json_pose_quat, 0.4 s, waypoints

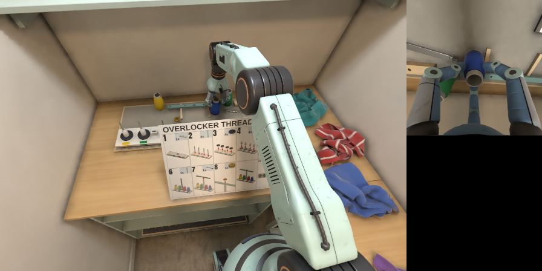R 679 59 85, 0 1 -100, 43 90 1, 36, tips 0 -26 146, 23 13 146, -22 12 147. Base. Camera 41 201 707, 58 -7 -81, -12 -99 0
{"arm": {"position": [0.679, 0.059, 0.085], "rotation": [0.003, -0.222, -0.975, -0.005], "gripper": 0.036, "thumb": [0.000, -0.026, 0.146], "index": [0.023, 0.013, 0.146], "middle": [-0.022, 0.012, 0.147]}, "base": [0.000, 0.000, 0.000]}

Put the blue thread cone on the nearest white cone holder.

{"arm": {"position": [0.679, 0.059, 0.088], "gripper": 0.020, "thumb": [0.000, -0.015, 0.142], "index": [0.009, 0.004, 0.141], "middle": [-0.007, 0.004, 0.140]}}
